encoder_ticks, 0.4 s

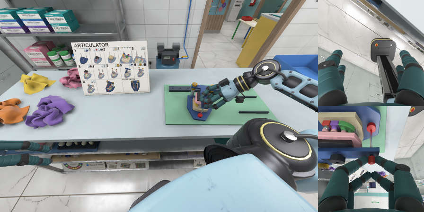R joints 88 136 -89 129 -54 65 29, 293 -406 139, 46 48 -75, -72 70 0, 10, tips 19 -12 131, 19 14 131, -19 7 128, -19 -6 128. L joints 125 65 -101 127 -65 98 -27, 349 216 214, 0 0 -100, 0 -100 0, 112, tips 19 66 131, 19 -66 131, -19 -66 131, -19 66 131. Torso joints 677. Base. Head -33 50. Camera 116 -43 513, 54 -35 -76, -55 -84 0
3048,3599,1032,3521,1439,2786,2376,10,19,-12,131,19,14,131,-19,7,128,-19,-6,128,3470,2785,899,3498,1303,3158,1741,112,19,66,131,19,-66,131,-19,-66,131,-19,66,131,677,0,0,2048,1670,2614

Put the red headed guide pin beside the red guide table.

3047,3599,1031,3521,1438,2785,2375,29,19,-23,131,19,23,131,-19,18,130,-19,-18,130,3470,2784,899,3498,1303,3158,1741,112,19,66,131,19,-66,131,-19,-66,131,-19,66,131,677,0,0,2048,1670,2614
